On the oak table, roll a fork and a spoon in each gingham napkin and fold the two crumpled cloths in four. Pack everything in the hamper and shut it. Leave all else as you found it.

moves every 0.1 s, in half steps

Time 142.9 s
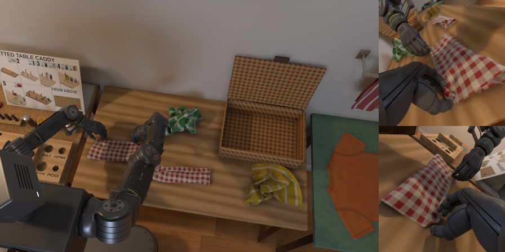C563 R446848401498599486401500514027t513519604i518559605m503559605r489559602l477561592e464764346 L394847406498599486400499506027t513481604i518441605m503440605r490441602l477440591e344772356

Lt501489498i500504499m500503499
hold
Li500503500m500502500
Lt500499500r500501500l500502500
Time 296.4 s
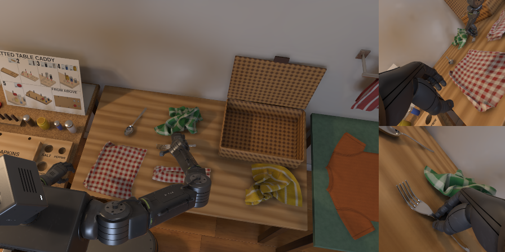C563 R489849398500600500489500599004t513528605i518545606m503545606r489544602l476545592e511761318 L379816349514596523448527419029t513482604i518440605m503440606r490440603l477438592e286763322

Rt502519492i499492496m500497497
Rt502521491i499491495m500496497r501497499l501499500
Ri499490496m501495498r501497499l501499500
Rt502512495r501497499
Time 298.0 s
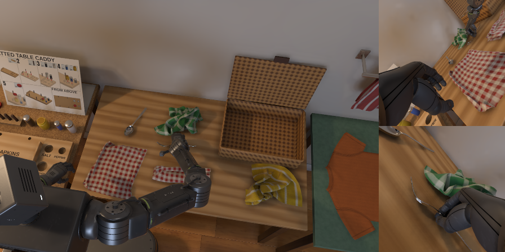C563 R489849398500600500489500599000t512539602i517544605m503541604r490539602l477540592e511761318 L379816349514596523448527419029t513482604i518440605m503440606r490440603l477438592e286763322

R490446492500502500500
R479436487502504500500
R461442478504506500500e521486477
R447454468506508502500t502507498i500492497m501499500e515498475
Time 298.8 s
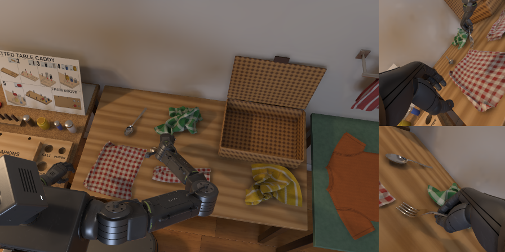C563 R475835391500600506496494600000t512539602i518544605m503542604r490539602l477540592e516760310 L379816349514596523448527419029t513482604i518440605m503440606r490440603l477438592e286764322

R426474461512512501500i499489495r500499500l500499500
R426476461510512502500l500499500
R426480459510512502500
R424486459510512500500i498489495
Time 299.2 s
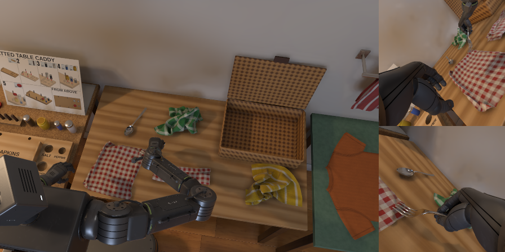C563 R464831385501599512503488599000t512540602i518544605m503541604r490538602l477540592e514765307 L379816349514596523448527419029t513482604i518440605m503440606r490440603l477438592e286764322

R424494457508510500500e472538499
R424502457508510500500t502507497i499491497m501498499e468540503
R426508457506510500500t502502499i501494498m501499500
R424512457506510500500
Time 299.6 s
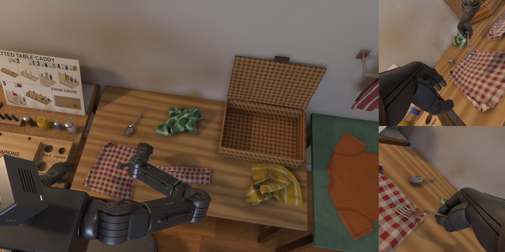C563 R452831379502599516509484598000t512539602i517544606m503541604r490538602l477540592e509771307 L379816349514596523448527419029t513482604i518440605m503440606r490440603l477438592e286764322

R424512457506510500500
R424512457508508500500i499494498
R426514457508508500500
R426514457508508500500
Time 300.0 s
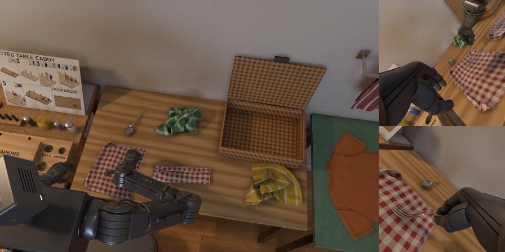C563 R440833373503598520514480597000t513538603i518544606m504541605r490538602l477540592e502779307 L379816349514596523448527419029t513482604i518440605m503440606r490440603l477438592e286764322

R424514457506510500500e431562471
R424512459506510500500e422568455
R430512459506510500500e419566446
R436512463506508498500e423556445
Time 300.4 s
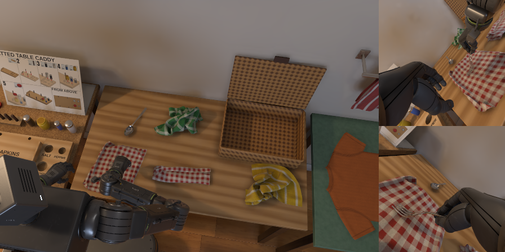C563 R428836367505597523519477595000t513537603i518544606m504541605r490538602l477540592e490789301 L379816349514596523448527419029t513482604i518440605m503440606r490440603l477438592e286764322

R447510468506506500500e434544449
R459508476504504500500e444532456
R475504483502504500500
hold
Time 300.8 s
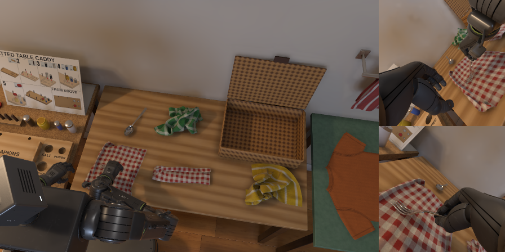C563 R420837363506597525521475594000t513537603i518544606m504541605r490538602l477540592e481795294 L379816349514596523448527419029t513482604i518440605m503440606r490440603l477438592e286764322

R496500494
hold
hold
R500504498
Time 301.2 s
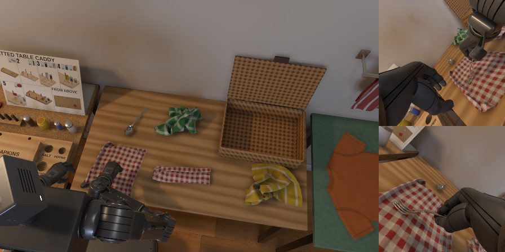C563 R420837362506597525522474594000t513537603i518544606m504541605r490538602l477540592e480796294 L379816349514596523448527419029t513482604i518440605m503440606r490440603l477438592e286764322

R498508496e491504486
R496516494e485508479
R496520492e483508475
R496524492e483508475
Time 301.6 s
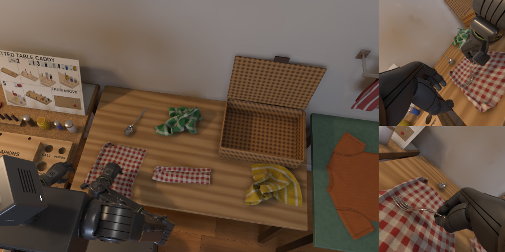C563 R419840362506597525522474594000t513537603i518544606m504541605r490538602l477540592e478797291 L379816349514596523448527419029t513482604i518440605m503440606r490440603l477438592e286764322

R498524496e485506477
R502528496e485506479
R504526498e487506479
R504526496e487506479
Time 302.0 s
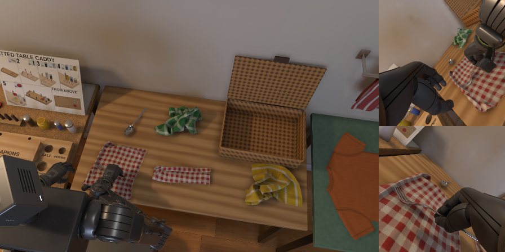C563 R419844361506597525522474594000t513537603i518544606m504541605r490538602l477540592e475798288 L379816349514596523448527419029t513482604i518440605m503440606r490440603l477438592e286764322

R502522498t501505498e487504481
R502518498t501506498e487504481
R502514498i499493497m500498499e487504483
Re491502486
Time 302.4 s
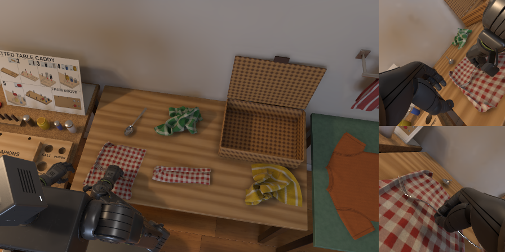C563 R419847361506597525522474594000t512538603i518544605m504541605r490538602l477540592e473799285 L379816349514596523448527419029t513482604i518440605m503440606r490440603l477438592e286764322

Rt501507498
R502502498
Rt502508497
Ri500492497
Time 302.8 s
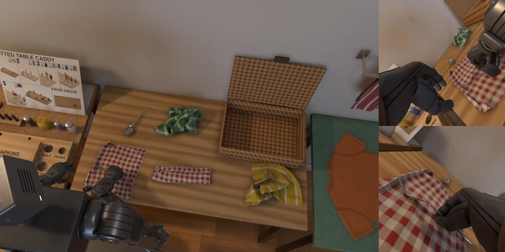C563 R419848361506597525522474594000t512538603i517544606m504541605r490538602l477540592e473799284 L379816349514596523448527419029t513482604i518440605m503440606r490440603l477438592e286764322

Rt502508497m500497499
Ri499491497
Rt501508496
R502498498t502509496i498490496
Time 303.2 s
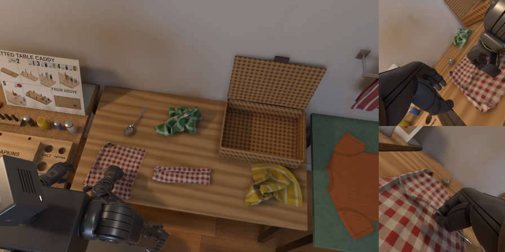C563 R420848361506597525522474594000t512538603i518544606m503541605r490538602l477540592e473799284 L379816349514596523448527419029t513482604i518440605m503440606r490440603l477438592e286764322

Rt502510496
hold
Rt502511495m500497498
hold
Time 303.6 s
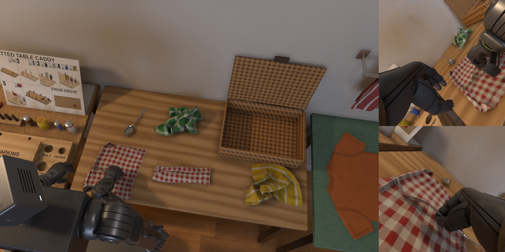C563 R420848361506597525522474594000t512539603i517544606m503540605r490538602l477540592e473799284 L379816349514596523448527419029t513482604i518440605m503440606r490440603l477438592e286764322

Rt503512495i499489496
hold
Rt501506498i500494498m501498499
Rt500501500i501500500m501500500
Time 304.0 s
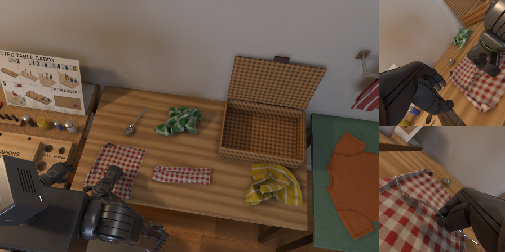C563 R420848361506597525522474594000t512538603i517544606m503540605r490538602l477540592e473799284 L379816349514596523448527419029t513482604i518440605m503440606r490440603l477438592e286764322

Rt500499500i501501500m500501500r500501500l500501500
Ri500501500m499502500r500502500l500502500
Rt500498499i500502499m499502499r500503500l500503500
Rt500497500m500503500r500504500l500503500
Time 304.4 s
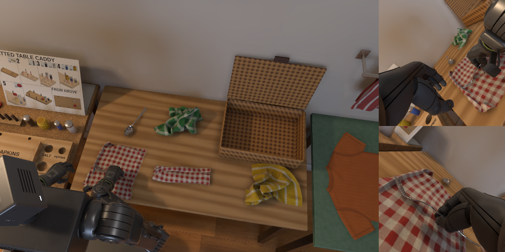C563 R420848361506597525522474594000t512537602i517546606m502543604r490540602l477542592e473799284 L379816349514596523448527419029t513482604i518440605m503440606r490440603l477438592e286764322

Rt500489501i500509500m500507499r500513501l500510500
Rt500483502i500513500m500514501r500516501l500516500
Rt500484502m501512501r500518501
Rm501511501r500510499
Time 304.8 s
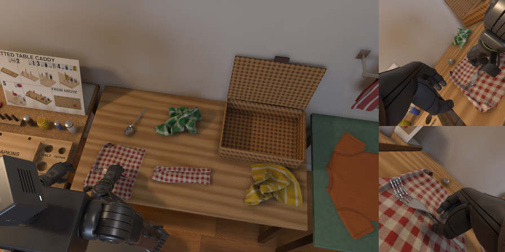C563 R420848361506597525522474594023t512521604i517558606m503555605r490557603l477557592e473799284 L379816349514596523448527419029t513482604i518440605m503440606r490440603l477438592e286764322

Rt501496500r500505499l500506500
hold
hold
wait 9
R502484500e495502488
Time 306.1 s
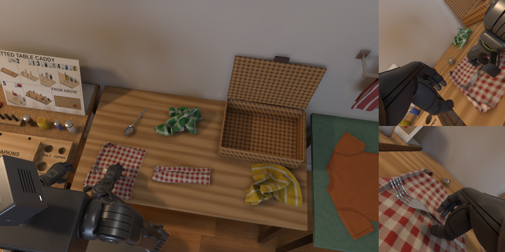C563 R420848361506597525522474594028t513519604i517559606m504560605r490560602l477562592e473799284 L379816349514596523448527419029t513482604i518440605m503440606r490440603l477438592e286764322

R502468500e489504476
R502450500e483504467
R504438502500498500500e483502467
R510432510500492500500e491500474
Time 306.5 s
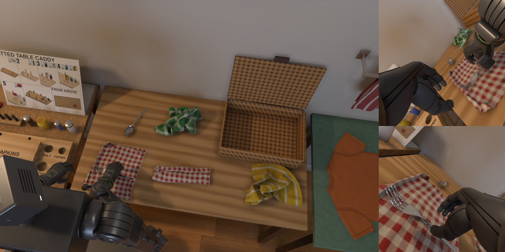C563 R420841362506597525522475594028t513519604i517559606m504560605r490560602l477562592e471799280 L379816349514596523448527419029t513482604i518440605m503440606r490440603l477438592e286764322

R517432519498484500500e505498488
R523434529496476500500e524494509
R528436535496472500500
R530436539496470500500
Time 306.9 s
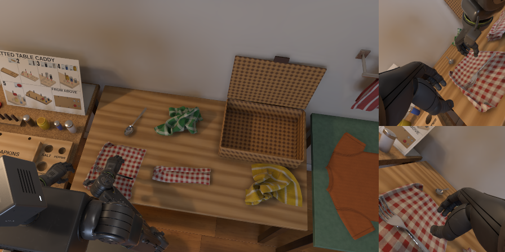C563 R423831366503597523512477597028t513519604i517559606m504560605r490560602l477562592e473798280 L379816349514596523448527419029t513482604i518440605m503440606r490440603l477438592e286764322

R528438537494470500500
R528438537494468500500
R528438537494470500500
R528440535494470500500
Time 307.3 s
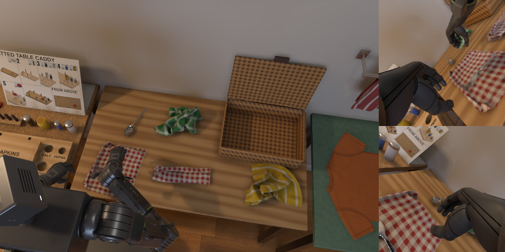C563 R427821372499598520495480598028t513519604i517560606m504560605r490560602l477562592e482795287 L379816349514596523448527419029t513482604i518440605m503440606r490440603l477438592e286764322

R525446531496474500500
R521454525496478500500e548470550
R517464519496482500500e542470544
R511476512e531478531
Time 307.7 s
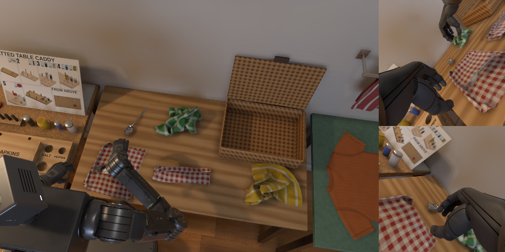C563 R430814376497598517482482597028t513519604i517560606m504560605r490560602l477562592e490791295 L379816349514596523448527419029t513482604i518440605m503440606r490440603l477438592e286764322

Re517486517
hold
hold
hold
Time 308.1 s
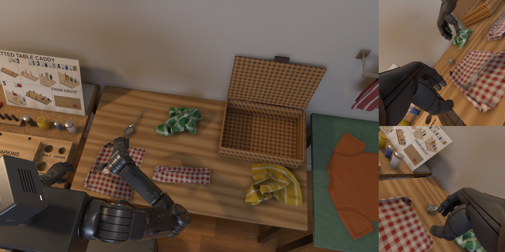C563 R431812377497599517480483596028t513519604i517560606m504560605r490560602l477562592e492789297 L379816349514596523448527419029t513482604i518440605m503440606r490440603l477438592e286764322

hold
R502504500 L502504498
R500516498e500518500 L502516498e500516506
R500534498e500536500 L500534498e500534506
R500554498e500552498 L500552498e500550504
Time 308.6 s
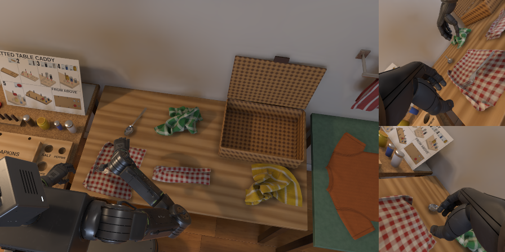C563 R431816377497599517480483596028t513519604i517560606m504560605r490560602l477562592e492791297 L379820349514596523448527419029t513482604i518440605m503440606r490440603l477438592e286766322

R500566498e498558496 L500564498e500558500
R500564498e500558496 L500564498e502558498
R500558498e500556498 L500560498e500558498
R500550498e500556500 L500552498e500554500
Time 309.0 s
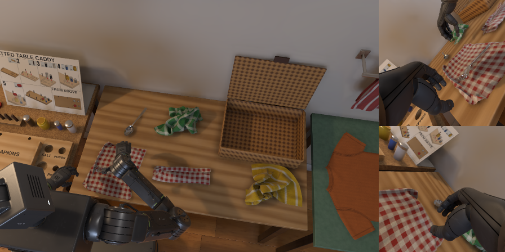C563 R431826377497599517480483596028t513519604i517560606m504560605r490560602l477562592e492800297 L379830349514596523448527419029t513482604i518440605m503440606r490440603l477438592e287775322

R502538498e502552504 L502538498e498548502
hold
hold
R500502498 L500502498
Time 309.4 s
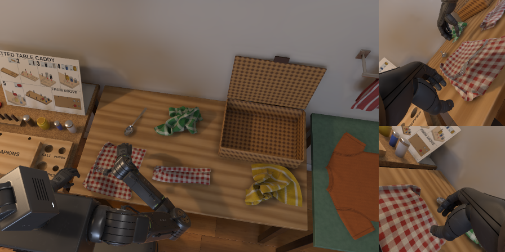C563 R431829377497599517480483596028t513519604i517560606m504560605r490560602l477562592e492806297 L379833349514596523448527419029t513482604i518440605m503440606r490440603l477438592e286781322

hold
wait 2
R503498514500494498500
R505496528498486498500
R508496548496476496500
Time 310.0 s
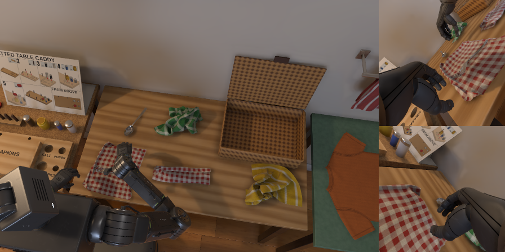C563 R431829379497599516477483596028t513519604i517560606m504560605r490560602l477562592e492806299 L379834349514596523448527419029t513482604i518440605m503440606r490440603l477438592e286781322

R509494562496470494500
R511494570496466492500
R511492574496464492500
R511492574494462494500
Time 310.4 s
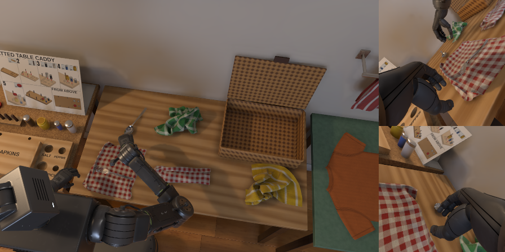C563 R433829389498599513460488591028t513519604i517560606m504560605r490560602l477562592e495801309 L379834349514596523448527419029t513482604i518440605m503440606r490440603l477438592e286781322

R511490574494462494500
R511490576496464494500
R511494576496464494500
R509502576496464494500
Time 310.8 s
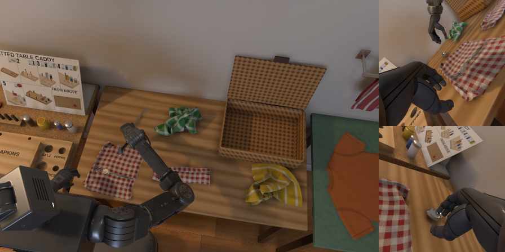C563 R435828401500600509442493581028t513519604i517560606m504560605r490560602l477562592e495794321 L379834349514596523448527419029t513482604i518440605m503440606r490440603l477438592e286781322

R505508578496464494500
R505520578496464494500
R502528580498464494500
R501534576498464496500
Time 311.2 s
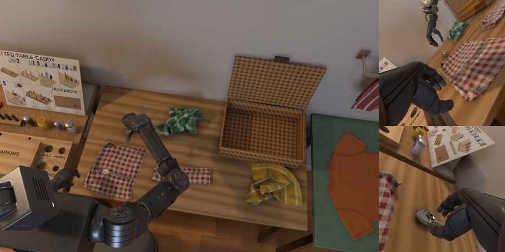C563 R436831414501600506426497568028t513519604i517560606m504560605r490560602l477562592e489789332 L379834349514596523448527419029t513482604i518440605m503440606r490440603l477438592e286781322

R501534570498468496500
R501528558498472496500
R502522544500480496500
R501512526500486498500
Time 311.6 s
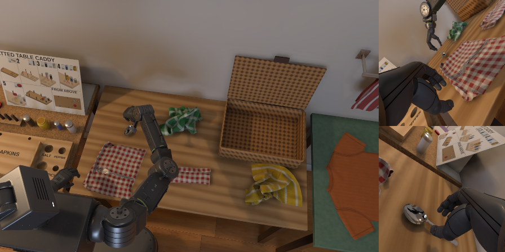C563 R436836425502600504416499555028t513519604i517560606m504560605r490560602l477562592e479785342 L379834349514596523448527419029t513482604i518440605m503440606r490440603l477438592e286781322

R501506512
hold
hold
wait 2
R500506500
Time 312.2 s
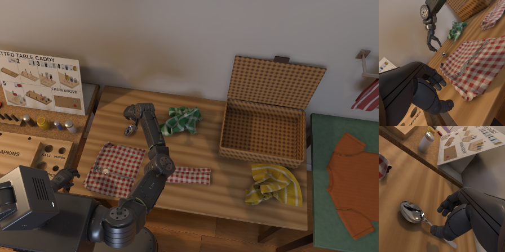C563 R436837426502600504415500552028t513519604i517560606m504560605r490560602l477562592e477784344 L379834349514596523448527419029t513482604i518440605m503440606r490440603l477438592e286781322

R500514500498498502500
R500524502496498502500
R500530504494496504500
R500536504494496502500
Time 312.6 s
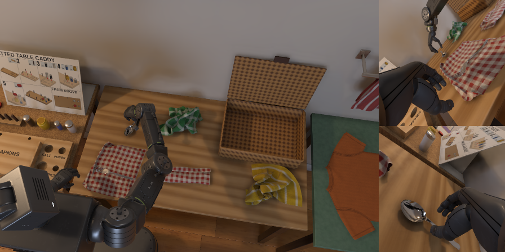C563 R436840427501600503414500551028t513519604i517560606m504560605r490560602l477562592e473784345 L379834349514596523448527419029t513482604i518440605m503440606r490440603l477438592e286781322

R500538504
R500536502
R500532498
R500526496500500500500
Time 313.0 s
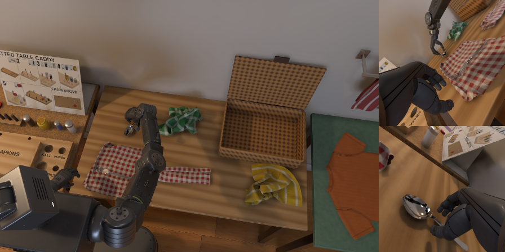C563 R435846428500600501413500550028t513519604i517560606m504560605r490560602l477562592e467783348 L379834349514596523448527419029t513482604i518440605m503440606r490440603l477438592e286781322

R502522496
hold
hold
hold
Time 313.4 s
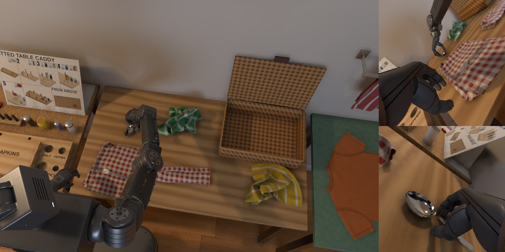C563 R435849428500600500413500550028t513519604i517560606m504560605r490560602l477562592e465782348 L379834349514596523448527419029t513482604i518440605m503440606r490440603l477438592e286781322

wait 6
Rt500505500i500494500m500495500r500495500l500495500
hold
Ri500494500m500495500r500495500l500495500
Rt500504500i500494500m500495500r500495500l500494500
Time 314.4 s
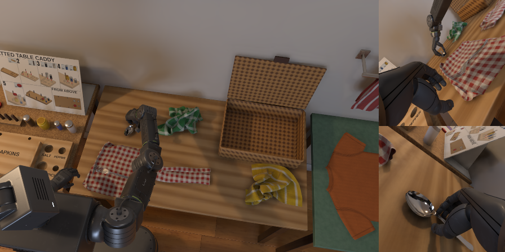C563 R435849428500600501413500550018t513523604i517554606m504555605r490555602l477557592e465782348 L379834349514596523448527419029t513482604i518440605m503440606r490440603l477438592e286781322

Ri500494500m500495500r500495500l500495500
Rt500503500i500494500m500495500r500495500l500494500
Rt500504500i500493499m500495500r500495500l500494500
Ri500493500m500495500r500495500l500494500
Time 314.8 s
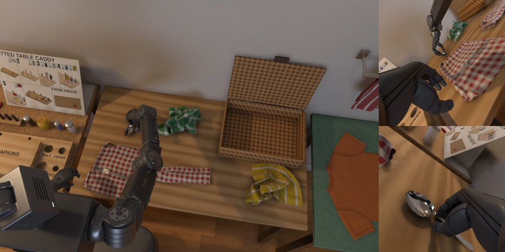C563 R435849428500600501413500550009t513527604i517547606m504549605r490549602l477550592e465782348 L379834349514596523448527419029t513482604i518440605m503440606r490440603l477438592e286781322

Rt500504500m500495500r500495500l500494500
Rt500504500m500495500r500495500
Rt499504500m500495500r500496500
Rt499505500
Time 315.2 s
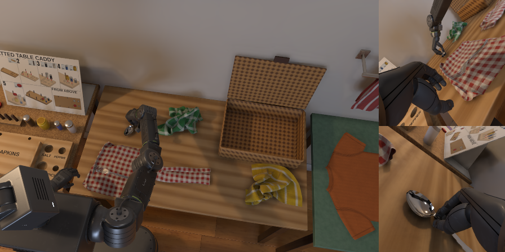C563 R435849428500600501413500550000t513531605i517543606m504543606r490544603l476544592e465782348 L379834349514596523448527419029t513482604i518440605m503440606r490440603l477438592e286781322

Rt500504499i500497499m500499499r500494500l500495500
Rt501511496i499492497m500499498
Rt502518492i499487495m500497498
Rt502518492m500497498r500498499
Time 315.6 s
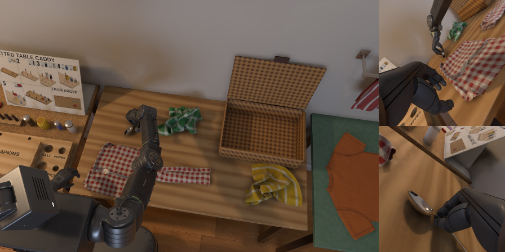C563 R435849428500600501413500550000t512535604i518542605m504541604r490539603l476540592e465782348 L379834349514596523448527419029t513482604i518440605m503440606r490440603l477438592e286781322

Rt502517492i498488494m500496498
Rt503517492m500496498
Ri496491496l501499499
Rm501496499
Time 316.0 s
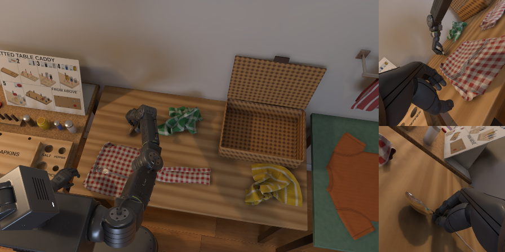C563 R435849428500600501413500550000t512538602i521538604m503540604r489538602l476540592e465782348 L379834349514596523448527419029t513482604i518440605m503440606r490440603l477438592e286781322

Rt503515494
Ri495491496
Rl501499500
Rt503516492i495490495m500496498
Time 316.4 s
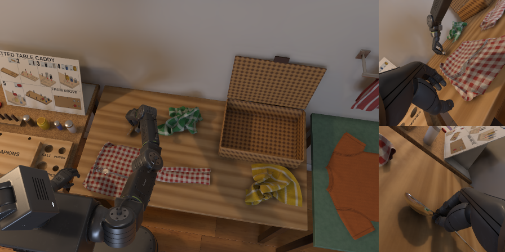C563 R435849428500600501413500550000t512538603i521539604m504540604r489538602l476540592e465782348 L379834349514596523448527419029t513482604i518440605m503440606r490440603l477438592e286781322

hold
Rl502499499
Rt504515493
Rl501500500
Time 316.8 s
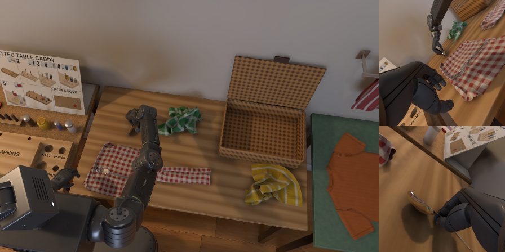C563 R435849428500600501413500550000t511538602i517540605m503540605r489538602l478539591e465782348 L379834349514596523448527419029t513482604i518440605m503440606r490440603l477438592e286781322

Rl499501500
Rl498501500
Rl499500500
Rl499500500
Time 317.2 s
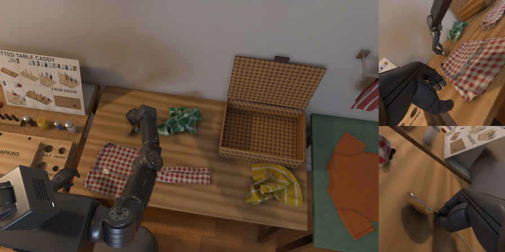C563 R435849428500600501413500550000t511538602i517540605m503540605r489538602l476540591e465782348 L379834349514596523448527419029t513482604i518440605m503440606r490440603l477438592e286781322

R500494496
R500482496
R500466494l499500500
R500444490
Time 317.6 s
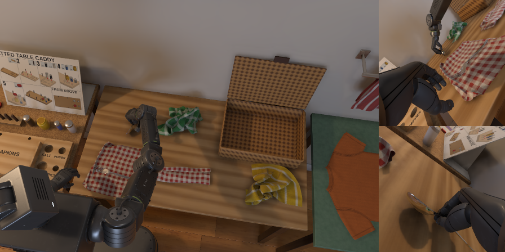C563 R435847428500600501413500550000t511538602i517540605m503540605r489538602l476540592e467783348 L379834349514596523448527419029t513482604i518440605m503440606r490440603l477438592e286781322

R499432484500502500500
R497434472500510502500l499500500
R494446456502522504500e576520457
R491462440502530504500l498500500e580526444
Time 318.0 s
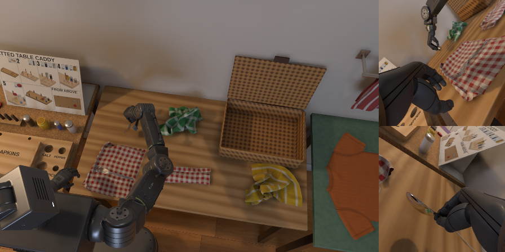C563 R435838425500600501416500554000t510538602i517540605m503540605r489538602l476541592e477785343 L379834349514596523448527419029t513482604i518440605m503440606r490440603l477438592e286781322

R489472430504536506500
R485478425504538506500i499489495
R483480423504538506500
R483482423502538506500
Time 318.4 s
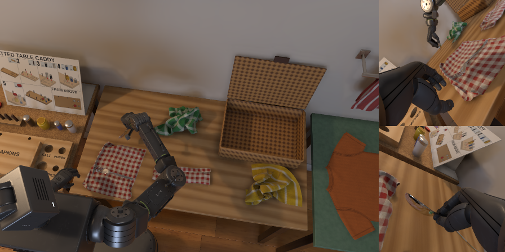C563 R433834414499600504428496570000t512539602i520539605m503540605r489538602l475542592e488790333 L379834349514596523448527419029t513482604i518440605m503440606r490440603l477438592e286781322

R483482425502538506500i497491496m501495498
R485482425504538506500i496492496l500498500
R485484425504540506500
R483488427504540506500
